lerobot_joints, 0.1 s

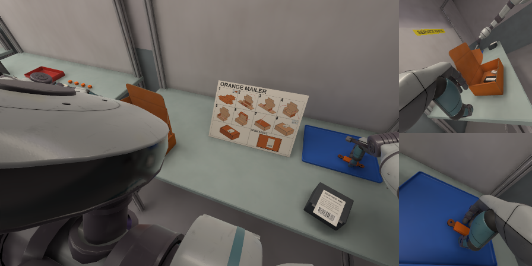R joints 104 67 -87 76 65 -45 38, 837 -621 24, 0 0 -100, 95 -30 0, 36, tips 21 30 153, 30 86 155, 6 87 154. L joints 66 92 -50 81 158 -72 -95, 584 622 165, 18 -38 -91, -39 82 -42, 44, tips 21 -25 153, 30 -90 154, 6 -90 154. Torso joints 408. Base. Camera 66 -197 772, 64 29 -71, 38 -92 -3
{"right_j1.pos": 103.6, "right_j2.pos": 66.9, "right_j3.pos": -87.4, "right_j4.pos": 75.7, "right_j5.pos": 64.6, "right_j6.pos": -45.1, "right_j7.pos": 37.9, "right_grip.pos": 31, "right_thumb_x.pos": 21.1, "right_thumb_y.pos": 29.5, "right_thumb_z.pos": 153.3, "right_index_x.pos": 29.8, "right_index_y.pos": 85.9, "right_index_z.pos": 154.6, "right_middle_x.pos": 5.7, "right_middle_y.pos": 86.8, "right_middle_z.pos": 154.4, "left_j1.pos": 65.7, "left_j2.pos": 92.1, "left_j3.pos": -49.5, "left_j4.pos": 80.7, "left_j5.pos": 157.9, "left_j6.pos": -71.7, "left_j7.pos": -94.9, "left_grip.pos": 37, "left_thumb_x.pos": 21.0, "left_thumb_y.pos": -25.3, "left_thumb_z.pos": 152.7, "left_index_x.pos": 29.9, "left_index_y.pos": -90.3, "left_index_z.pos": 154.4, "left_middle_x.pos": 5.6, "left_middle_y.pos": -89.9, "left_middle_z.pos": 153.9, "t1.pos": 408.2, "forward.pos": 0.0, "left.pos": 0.0, "turn_left.pos": 0.0}

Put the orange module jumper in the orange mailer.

{"right_j1.pos": 103.3, "right_j2.pos": 66.7, "right_j3.pos": -87.4, "right_j4.pos": 75.2, "right_j5.pos": 64.7, "right_j6.pos": -44.8, "right_j7.pos": 37.7, "right_grip.pos": 24, "right_thumb_x.pos": 21.1, "right_thumb_y.pos": 33.8, "right_thumb_z.pos": 153.3, "right_index_x.pos": 29.8, "right_index_y.pos": 81.1, "right_index_z.pos": 154.7, "right_middle_x.pos": 5.7, "right_middle_y.pos": 81.7, "right_middle_z.pos": 154.4, "left_j1.pos": 65.8, "left_j2.pos": 92.0, "left_j3.pos": -49.5, "left_j4.pos": 80.6, "left_j5.pos": 157.7, "left_j6.pos": -71.7, "left_j7.pos": -94.7, "left_grip.pos": 37, "left_thumb_x.pos": 21.1, "left_thumb_y.pos": -25.2, "left_thumb_z.pos": 152.7, "left_index_x.pos": 29.9, "left_index_y.pos": -90.3, "left_index_z.pos": 154.3, "left_middle_x.pos": 5.6, "left_middle_y.pos": -89.9, "left_middle_z.pos": 153.9, "t1.pos": 408.2, "forward.pos": 0.0, "left.pos": -0.1, "turn_left.pos": 0.0}
